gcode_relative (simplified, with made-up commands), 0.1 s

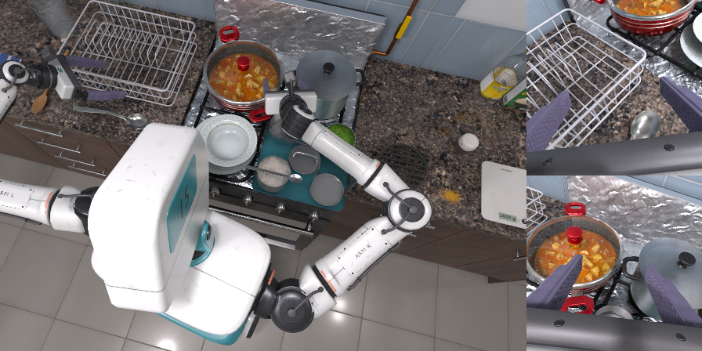R 597 7 288, 73 40 -55, 48 -88 0, 90. L 430 514 214, 67 -39 -63, -50 -86 -1, 128. Base. Camera 8 -163 1093, 35 12 -93, 41 -91 4

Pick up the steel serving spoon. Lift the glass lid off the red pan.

T1 G91 G1 X6.8 Y13.4 Z-5.2 A-0.1 B0.1 C1.5 S90.0
T2 G91 G1 X-8.3 Y5.8 Z-10.7 A0.0 B0.4 C-3.9 S128.0
